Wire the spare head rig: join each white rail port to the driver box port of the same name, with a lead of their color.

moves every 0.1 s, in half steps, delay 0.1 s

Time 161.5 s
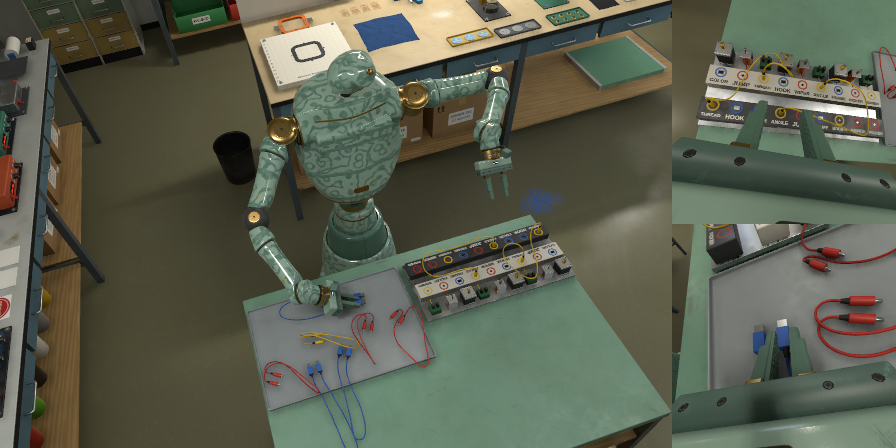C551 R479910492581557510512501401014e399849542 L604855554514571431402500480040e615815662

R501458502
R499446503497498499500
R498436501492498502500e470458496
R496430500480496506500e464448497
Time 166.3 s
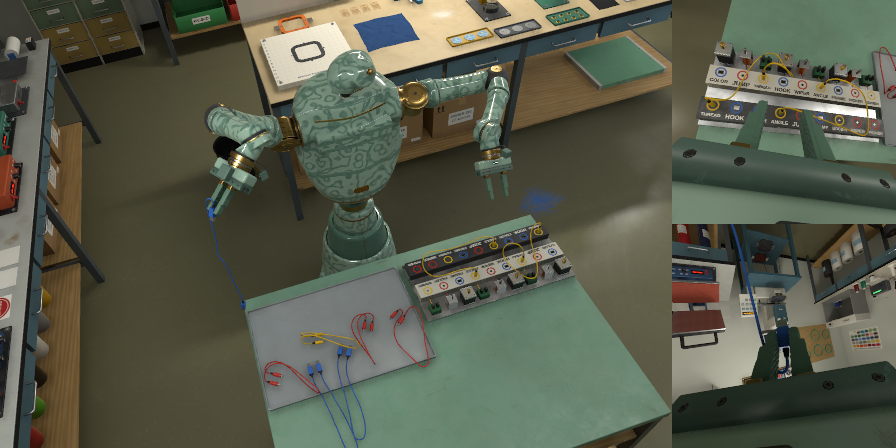C551 R394763475446553435577501436014e387761567 L604855554514571431402500480040e615815662

hold
B500500501
B502503507
B506507517
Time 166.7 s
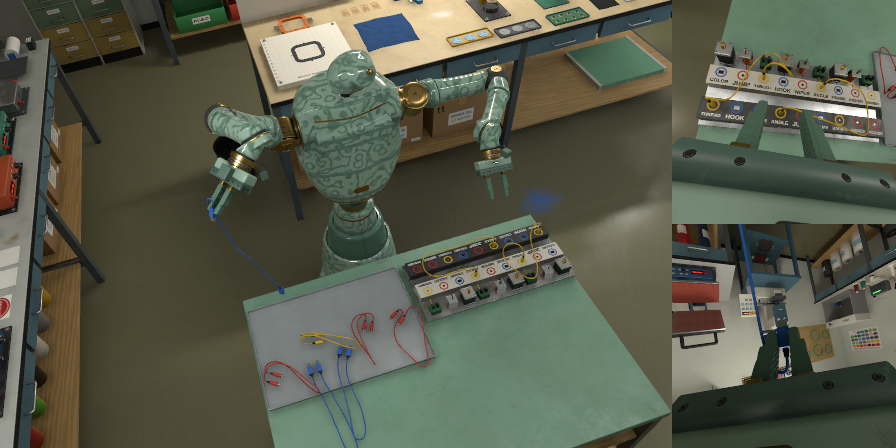C551 R394763475446553435577501436014e388761567 L604855554515571431402500479040e615815662

B510511529
R508498498 B513516541
B516521551
B519524560
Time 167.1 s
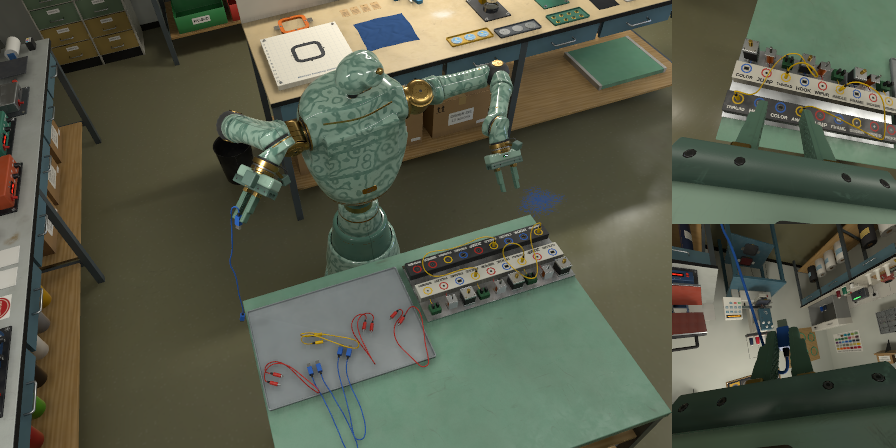C551 R416763465453553430583500444014e398761558 L618855564521571432405500470040e618815670

B522527568
B523530574
B524532578
B525533581
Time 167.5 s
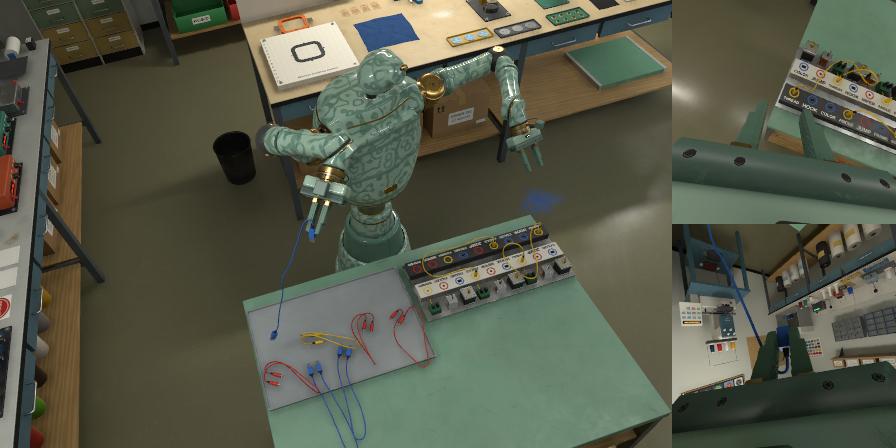C551 R467763452467553422592501462014e429761540 L644855589534571438412500452040e623815692

B525533581
B525533580
B524532579
B523529573
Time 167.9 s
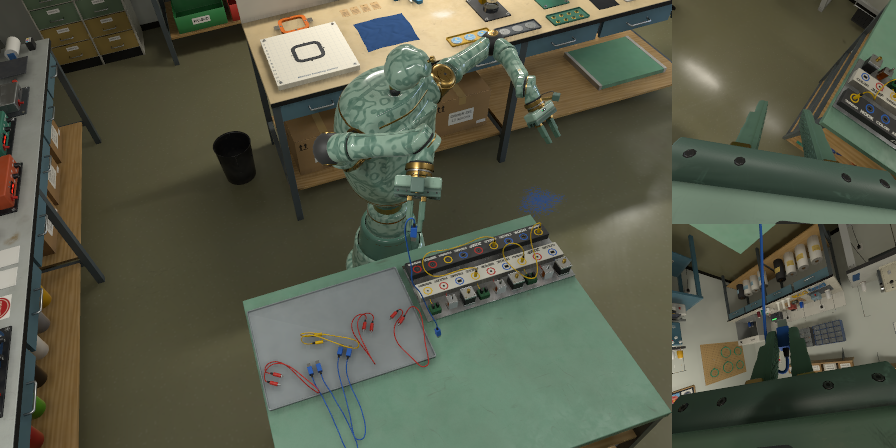C551 R527763449486553417599501484014e470761526 L668855624548571448426500433040e623815720

B521527567
B519523558
B515519549
B513515539
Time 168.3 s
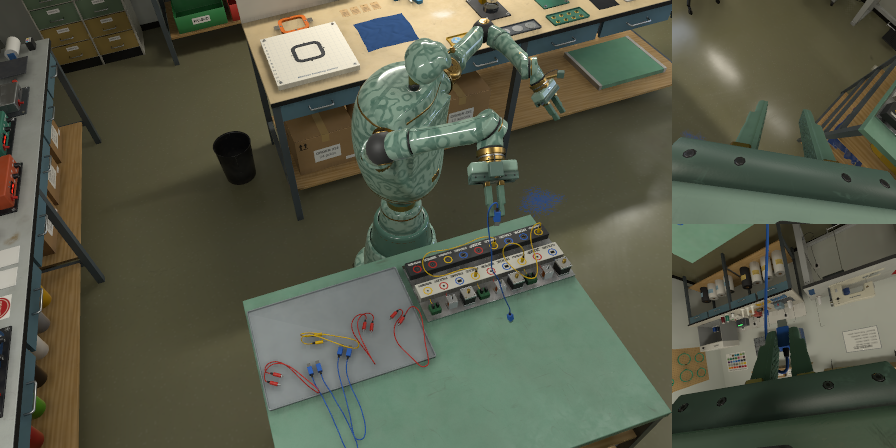C551 R575763458502553415600501503014e506761522 L681855655556571457440500420040e618815742

B509511528
B505507516
hold
hold
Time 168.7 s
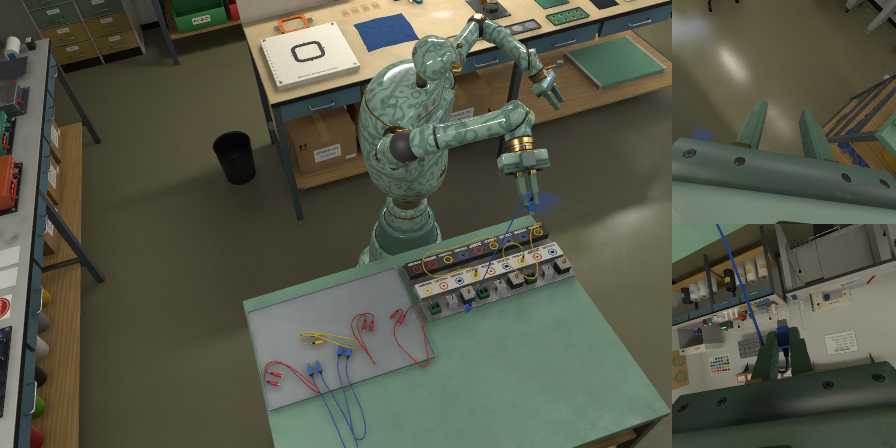C551 R593763463508553416599501510014e522761523 L684855668559571461446500416040e614815751

hold
hold
hold
hold
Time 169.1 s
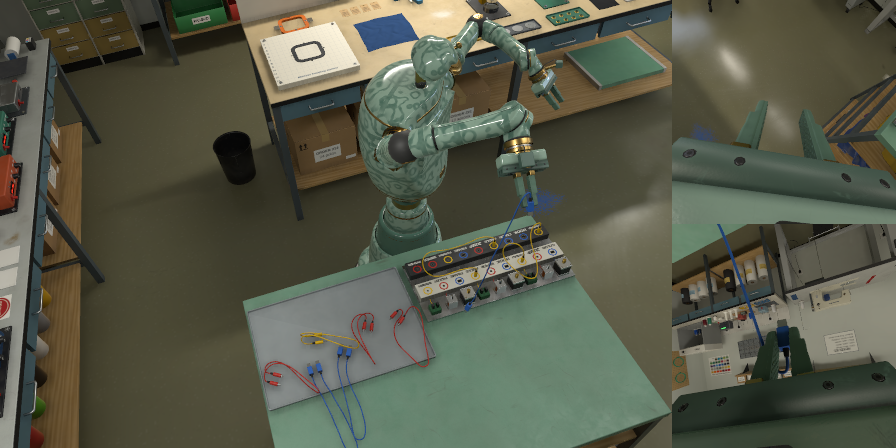C551 R592763463508553416599501510014e522761523 L683855668559571462446500416040e614815751

hold
hold
hold
hold
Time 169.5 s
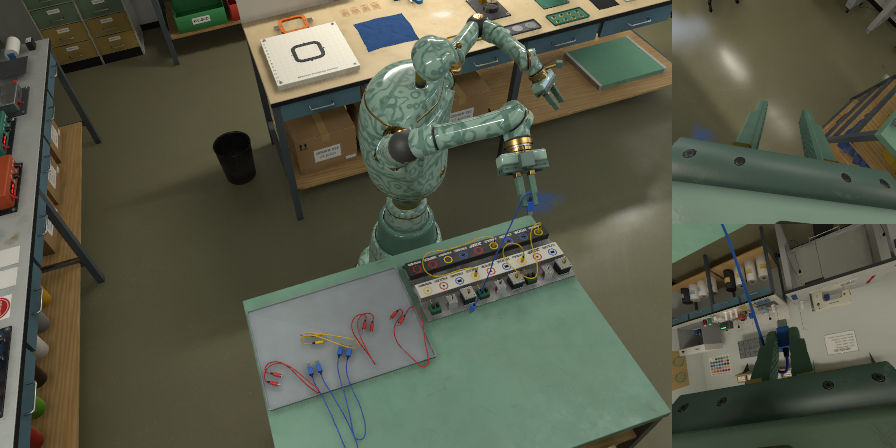C551 R591763463508553416599501510014e522761523 L683855668559571462446500416040e614815751

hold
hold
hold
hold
